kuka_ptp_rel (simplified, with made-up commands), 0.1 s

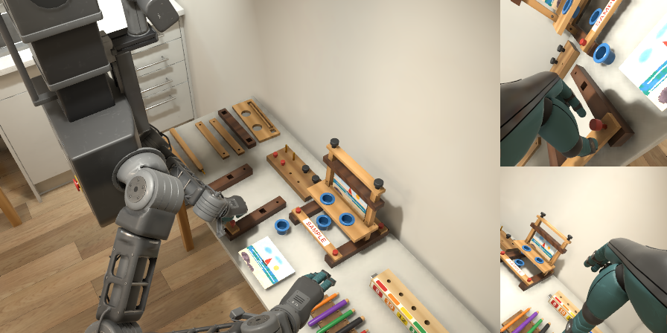R joints -50 26 81 120 111 -76 -50, 236 -562 372, 39 14 -91, 86 30 41, 96, tips 15 -12 123, 21 106 124, 4 106 125, -13 107 122. L joints 23 -2 -83 95 -15 -112 68, 298 -87 89, -5 36 -93, -100 1 6, 22, tips 15 -21 124, 15 -73 126, 7 -43 74, -10 -40 66. Torso joints 558. Base. Camera -114 -946 1366, 34 59 -73, 85 -53 -3

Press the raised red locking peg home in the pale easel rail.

L: PTP_REL {A1 -0.39, A2 0.96, A3 0.13, A4 1.62, A5 -0.10, A6 0.79, A7 0.60}
L: GRIP(22.1)
